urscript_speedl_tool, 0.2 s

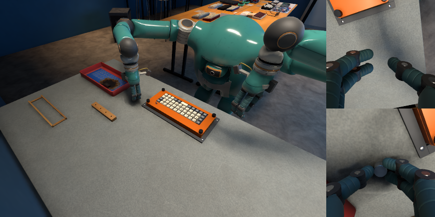R -129 479 584, -1 100 1, 39 1 -92, 13, tips 0 -18 146, 12 11 147, -12 13 146. L 269 352 362, 0 100 0, 86 0 52, 20, tips 0 19 145, 12 -19 147, -12 -18 146. Base. Camera 501, 1 69 72, 100 -1 0

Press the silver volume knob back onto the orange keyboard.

speedl(in_tool([0.000, 0.000, 0.000, 0.00, 0.00, 0.00]), a=5) # right
rq_move(255) # right
set_thumb([0.000, 0.023, -0.010]) # right
set_index([0.000, -0.015, -0.004]) # right
set_middle([0.000, -0.015, -0.007]) # right
speedl(in_tool([0.000, 0.000, 0.000, 0.00, 0.00, 0.00]), a=5) # left
rq_move(215) # left
set_thumb([0.000, 0.000, 0.000]) # left
set_index([0.000, 0.000, 0.000]) # left
set_middle([0.000, 0.000, 0.000]) # left
set_base([0.000, 0.000, 0.00])
